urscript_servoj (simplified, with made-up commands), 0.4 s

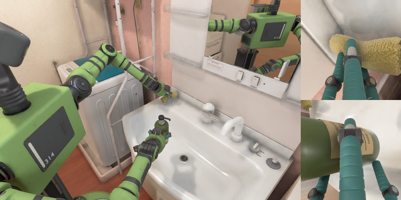R joints 69 -6 -99 78 -106 23 -153, 388 310 74, 2 83 -55, 86 -29 -42, 79. L joints 38 101 -79 94 31 -34 9, 357 707 53, 41 58 -71, -41 -58 -71, 18. Torso joints 673. Camera 526 -277 734, -24 77 -59, 96 27 -4
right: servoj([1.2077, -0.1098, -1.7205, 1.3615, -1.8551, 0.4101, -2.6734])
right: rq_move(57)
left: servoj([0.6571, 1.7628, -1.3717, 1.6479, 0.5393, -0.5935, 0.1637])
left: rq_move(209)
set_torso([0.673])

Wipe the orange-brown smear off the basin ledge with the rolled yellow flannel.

right: servoj([1.2073, -0.1048, -1.7191, 1.3693, -1.8625, 0.4068, -2.6675])
right: rq_move(85)
left: servoj([0.6495, 1.7685, -1.4885, 1.5900, 0.3996, -0.4823, 0.3227])
left: rq_move(212)
